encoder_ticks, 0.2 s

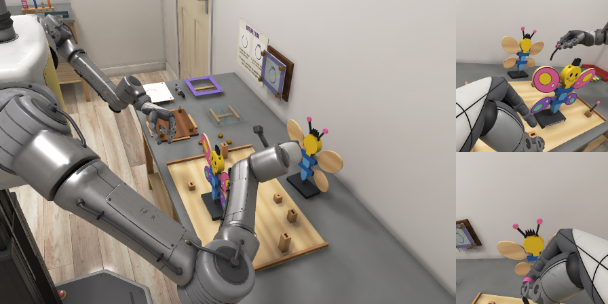R joints 42 49 -59 107 28 -30 99, 678 -69 261, 5 77 -63, 100 -3 4, 0, tips 17 42 134, 17 60 135, 7 49 68, -11 46 60. L joints 6 77 -57 121 -22 4 129, 403 206 181, -16 -75 -64, -98 21 -1, 8, tips 16 -34 134, 17 -68 136, 7 -47 80, -11 -43 71. Torso joints 805. Base. Camera 192 -793 901, 33 72 -60, 92 -38 4
2521,2608,1377,3267,2368,1710,3180,0,17,42,134,17,60,135,7,49,68,-11,46,60,2118,2922,1400,3426,1803,2091,3513,8,16,-34,134,17,-68,136,7,-47,80,-11,-43,71,805,0,0,2048

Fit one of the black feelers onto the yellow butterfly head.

2496,2637,1404,3386,2339,1625,3221,0,18,55,130,19,47,130,7,49,68,-11,46,60,2119,2922,1400,3426,1802,2090,3513,7,16,-34,134,17,-68,136,7,-46,79,-11,-43,71,805,0,0,2048
